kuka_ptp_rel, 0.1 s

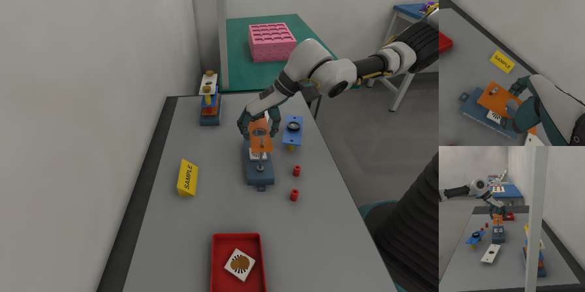R joints 23 23 72 2 -64 34, 539 -472 124, 0 0 -100, 80 -60 0, 51, tips 15 14 124, 24 80 125, 7 80 125, -10 42 56, -22 42 51. Torso joints 425. Base. Camera 899 -117 538, -40 -63 -67, -81 59 -7

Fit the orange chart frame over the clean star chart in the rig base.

PTP_REL {A1 0.28, A2 -0.64, A3 -3.09, A4 -0.73, A5 2.83, A6 0.18}
GRIP(36.2)
